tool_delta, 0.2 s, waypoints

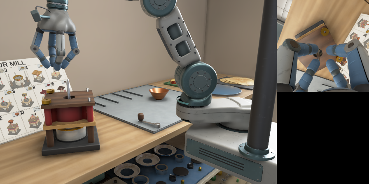R -253 113 762, -12 99 -1, -49 -5 87, 31, tips 0 -26 156, 23 0 155, 0 23 155, -23 0 155. Base. Camera 397, 0 26 97, 100 0 0

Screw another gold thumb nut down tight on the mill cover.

R448516506499500504506t500497502i506500503m500505503r494500503
